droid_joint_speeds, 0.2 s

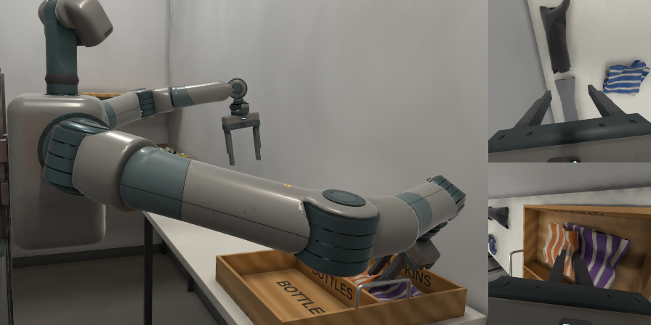R joints 77 49 -77 76 -67 76 -158, 687 -267 44, 0 57 -82, 1 -82 -57, 20. L joints 103 57 -91 79 91 -92 -68, 688 489 190, 17 1 -99, -99 0 -17, 93. Torso joints 605. Base. Camera 10 -1048 445, 40 90 -16, 92 -40 4

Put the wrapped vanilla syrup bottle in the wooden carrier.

[0.01, -0.01, 0.00, 0.03, -0.01, 0.00, 0.05, 0.78, 0.00, 0.00, 0.00, 0.00, 0.00, 0.00, 0.00, 0.28, 0.000, 0.000, 0.000, 0.00]
